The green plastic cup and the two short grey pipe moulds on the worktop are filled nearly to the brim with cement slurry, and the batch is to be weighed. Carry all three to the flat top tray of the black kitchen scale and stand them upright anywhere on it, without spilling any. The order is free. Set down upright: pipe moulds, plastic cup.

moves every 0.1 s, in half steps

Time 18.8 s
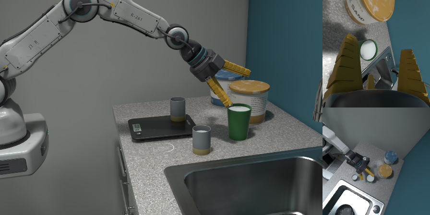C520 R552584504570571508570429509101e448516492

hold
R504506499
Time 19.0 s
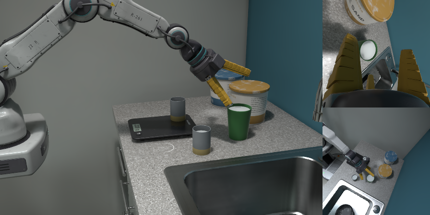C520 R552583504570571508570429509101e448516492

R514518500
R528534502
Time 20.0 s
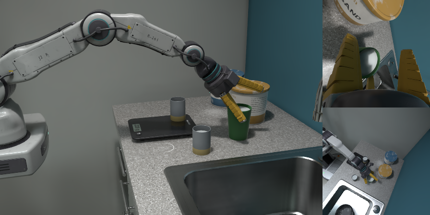C520 R563596506570571508570430509101e458532493

R504504499
hold
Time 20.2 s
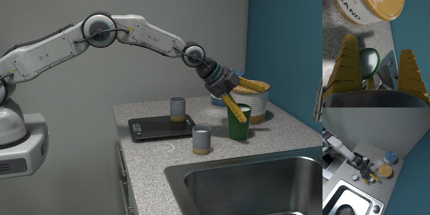C520 R564597506570571508571430509099e458533493

hold
hold
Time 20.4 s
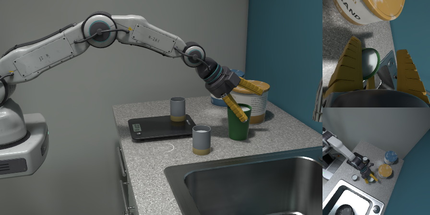C520 R564597506570571508571430509086e458533493

hold
hold
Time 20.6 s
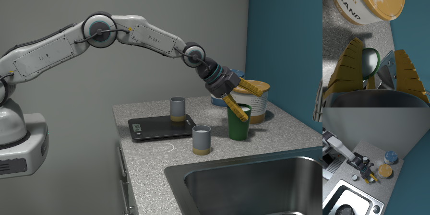C520 R564597506570571508571430509082e458533493

hold
hold
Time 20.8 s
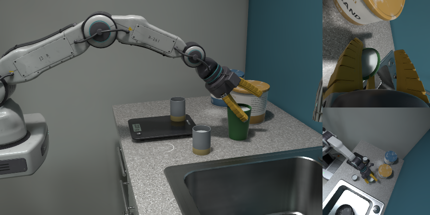C520 R564597506570571508571430509082e458533493

hold
hold
R500496500
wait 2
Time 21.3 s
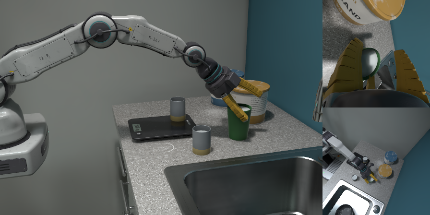C520 R564597506570571508571430509081e458533493

R497488499
R497478499
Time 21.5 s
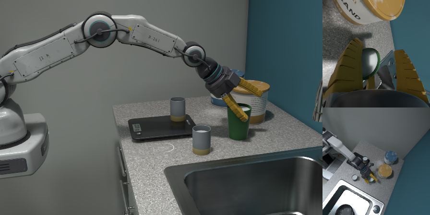C520 R564597506570571508571430509081e458533493

R499460498
R499452498
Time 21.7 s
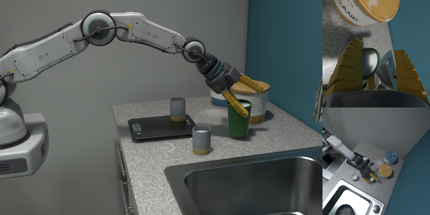C520 R564592506570571509570430509081e458532493

R499456498
R497472499
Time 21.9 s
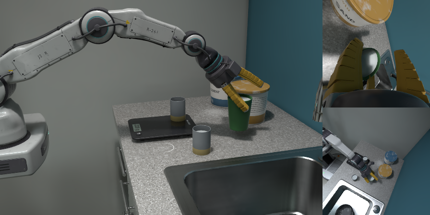C520 R564589506570571508571430509081e457530493

R497484499
hold
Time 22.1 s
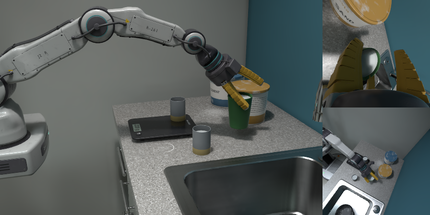C520 R564588506570571509570430509081e457530493

hold
hold
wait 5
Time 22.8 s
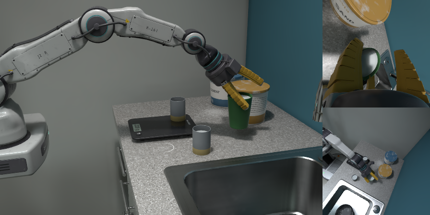C520 R564588506570571509570429509081e457530493

R489494498
R479494498
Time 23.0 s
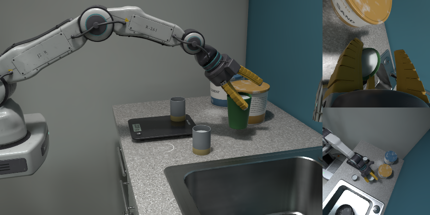C520 R563588506570571509570429509081e456529493

R460494499
R443496498500498500500
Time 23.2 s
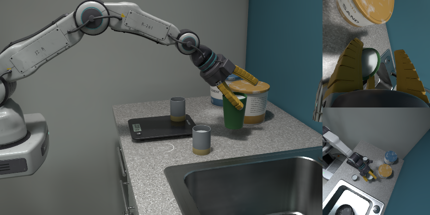C520 R558588506570570509570429509081e454525493

R421494499
R408494498
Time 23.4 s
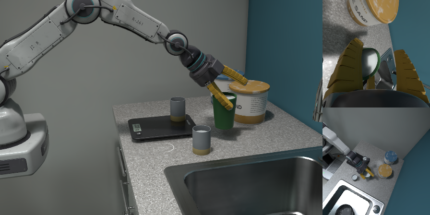C520 R550587506571570509569429509081e449517492

R402494502499498503500
R401496505499496503500
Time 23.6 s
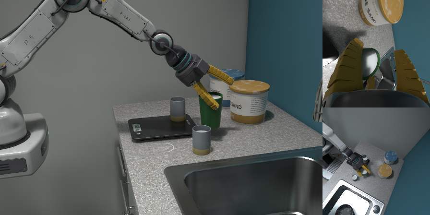C520 R539587507571570510569429510081e443510492

R402496510499494503500
R402498517499494503500
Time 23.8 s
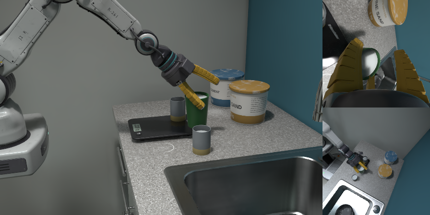C520 R529587508570570511569429512081e436504492

R405498525499492503500
R407498531499490503500
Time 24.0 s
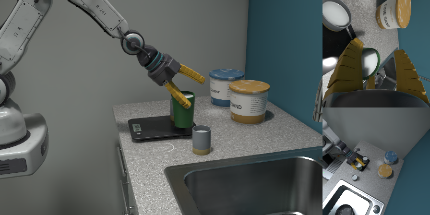C520 R519587511570570514569429514081e430499493

R411498540501488502500
R415498547500486500500
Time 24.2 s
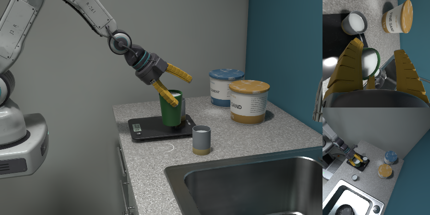C520 R509587515569570517568429517081e425496494

R427500546499486503500
R440506539499488503500
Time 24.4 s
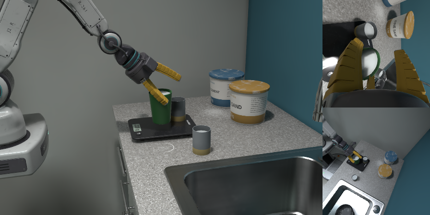C520 R502587520568571520568429520081e420493495

R459516529501490502500
R475526517
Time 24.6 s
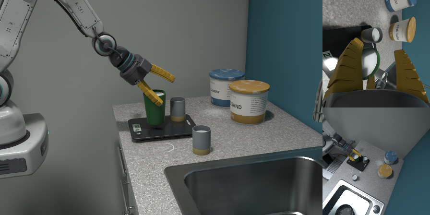C520 R498589522568570522567429522081e419493496

R489524508
R497518502
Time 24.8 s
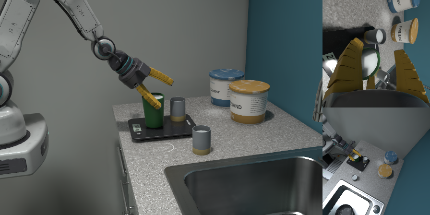C520 R497592523567570523567429522081e421494497

R499508498
hold
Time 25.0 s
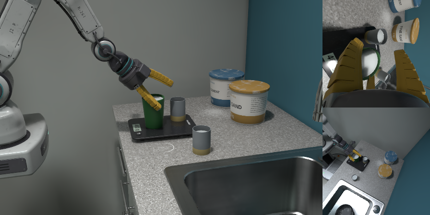C520 R497593523567571523567429522081e421494497

hold
hold
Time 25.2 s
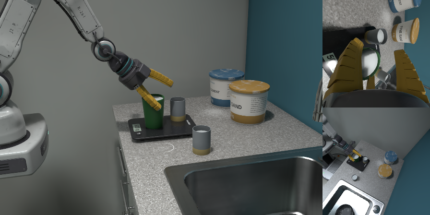C520 R497593523567571523567429522081e421494497

R501500497500500500512
hold
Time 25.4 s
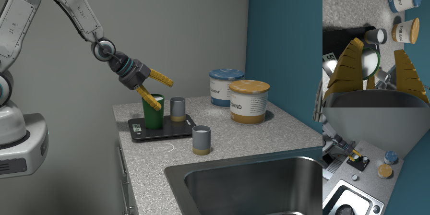C520 R497593523567571523567429522081e421494497

hold
R500500500
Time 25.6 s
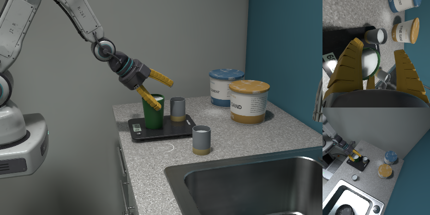C520 R497593523567571523567429522084e421494497

hold
hold
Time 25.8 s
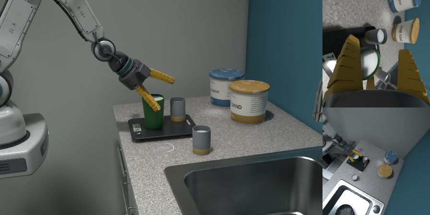C520 R497593523567571523567429522096e421494497

hold
hold
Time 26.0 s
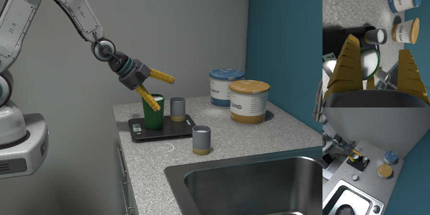C520 R497593523567571523567429522096e421494497

hold
hold
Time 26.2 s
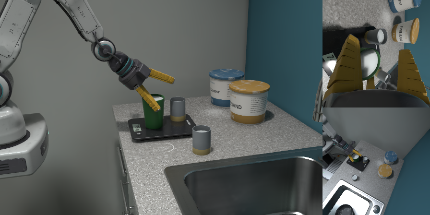C520 R497593523567571523567429522096e421494497

R501502497
hold
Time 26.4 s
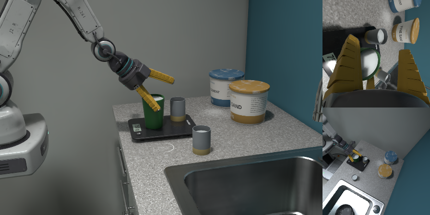C520 R497593523567571523567429522096e421494497

hold
R502500499
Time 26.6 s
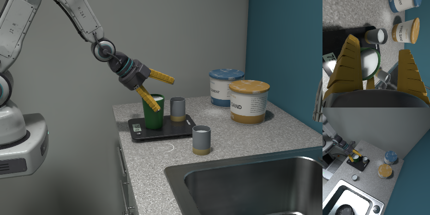C520 R497593523567571523567429522096e422494497

R502494499
R499480498
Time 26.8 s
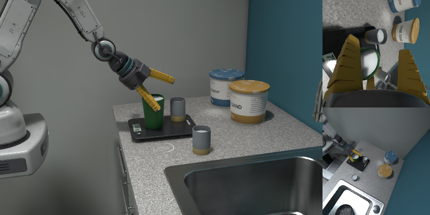C520 R497592523567571523567429522096e421494497

R495460493
R495438486498502501500
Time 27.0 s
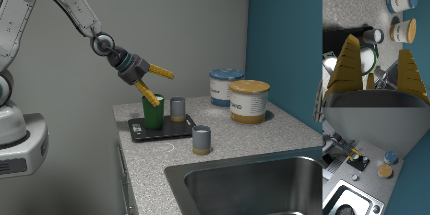C520 R496587522567571522567429522096e418492496

R505434472498506504500
R527454447499512506500
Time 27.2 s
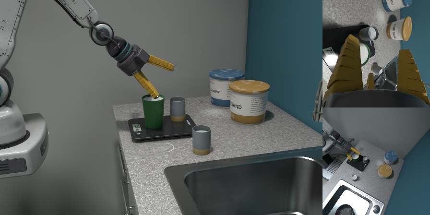C520 R497580519567572520569430521096e413490493

R546482426499520506500
R560498412497522507500
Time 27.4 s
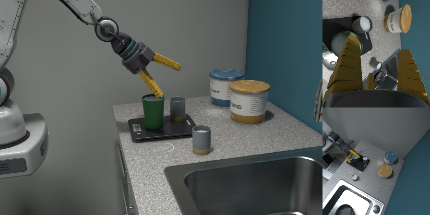C520 R503579511566573515572432516096e413490491

R565504404498524508500
R566512398500524507500
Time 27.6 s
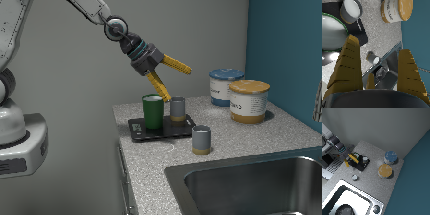C520 R510579501565576509575435510096e418491489

R564522399499522506500
R558536408499518506500
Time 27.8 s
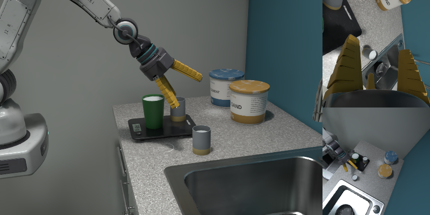C520 R517582491564577503577436504096e423494487

R547546421499516506500
R530546445499510503500
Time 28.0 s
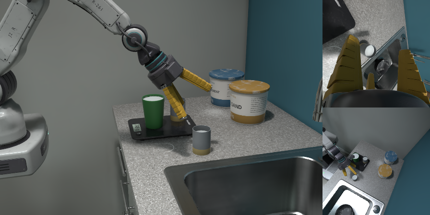C520 R521587484562579500579438500096e430498484

R516536470499506503500
R505518487
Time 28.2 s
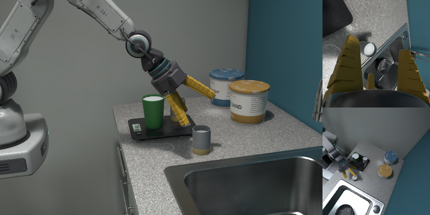C520 R522591482561579499579439499096e433501483

hold
hold
